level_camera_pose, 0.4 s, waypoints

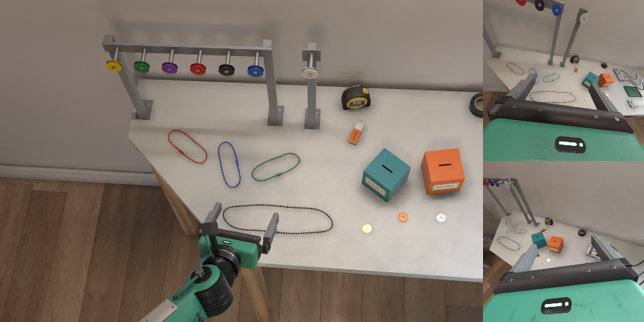R 512 1324 517, -41 40 82, 88 -6 47, 110. L -115 1345 497, 28 45 85, 96 -11 -26, 110. Camera 1672, -8 91 41, 100 9 0
R628831379459540582588494547110 L471836374528545585596489474110

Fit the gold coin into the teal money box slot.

R628828379
